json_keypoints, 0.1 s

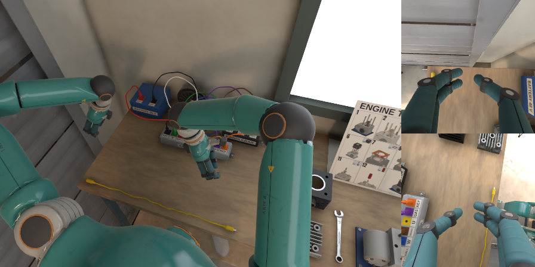R 412 -21 958, -2 -40 -92, -96 -24 13, 20, tips 0 -19 146, 12 18 147, -12 18 147. L 436 430 960, -2 42 -91, 100 0 -2, 20, tips 0 19 146, 12 -18 147, -12 -18 147. Base. Camera 5 -138 1685, 57 22 -79, 34 -94 -2
{"right": {"points": [414.2, 27.6, 1067.5, 430.8, -15.9, 955.2, 392.8, -25.6, 960.3], "thumb": [0.0, -18.9, 145.5], "index": [11.5, 17.7, 146.6], "middle": [-11.5, 17.8, 146.5]}, "left": {"points": [438.5, 378.7, 1069.1, 456.3, 429.6, 960.0, 416.3, 429.5, 960.8], "thumb": [0.0, 19.2, 145.8], "index": [11.5, -18.1, 146.7], "middle": [-11.5, -17.7, 146.9]}, "base": [0.0, 0.0, 0.000]}

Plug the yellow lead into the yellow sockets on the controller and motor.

{"right": {"points": [391.1, 17.7, 1048.0, 405.5, -40.5, 942.2, 368.1, -50.5, 950.0], "thumb": [0.0, -19.0, 145.5], "index": [11.5, 17.8, 146.5], "middle": [-11.5, 17.9, 146.5]}, "left": {"points": [408.9, 363.6, 1047.3, 421.9, 427.2, 944.4, 382.3, 429.6, 948.7], "thumb": [0.0, 18.4, 146.0], "index": [11.5, -18.2, 146.6], "middle": [-11.5, -17.8, 146.8]}, "base": [-0.1, 0.0, 0.000]}
